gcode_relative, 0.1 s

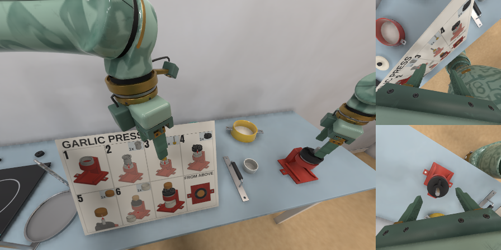R 488 -434 160, 1 0 -100, -82 57 -1, 82. L 351 94 290, 1 -2 -100, -68 -73 0, 60. Base. Head 4 41. Camera 171 6 509, 75 5 -66, 6 -100 0

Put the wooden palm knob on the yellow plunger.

T1 G91 G1 X-0.4 Y-0.4 Z6.6 A0.0 B0.0 C8.6 S82.5
T2 G91 G1 X14.3 Y18.6 Z6.6 A-0.4 B-0.3 C3.6 S59.6
